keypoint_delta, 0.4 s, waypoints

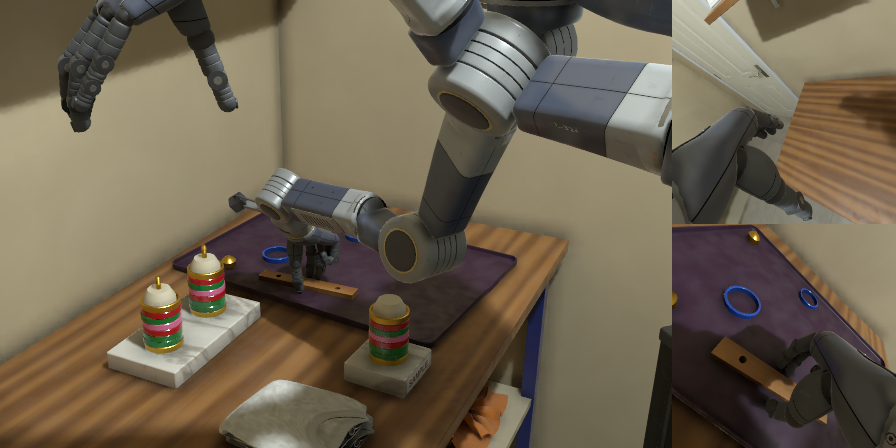R -57 700 1363, 0 100 0, 41 0 91, 42, tips 15 18 124, 24 75 125, 7 75 125, -10 40 66, -22 40 59. L -149 183 668, 0 100 0, 95 0 30, 96, tips 15 12 123, 21 -106 124, 4 -106 125, -13 -107 122, -28 -104 102. Base. Camera 721, 0 40 92, 100 1 0

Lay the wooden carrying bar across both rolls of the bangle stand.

R501502499504500511495500491t500509500i500492500m500492500r500500500l500500500 L500500500500500500500500500 B500500500
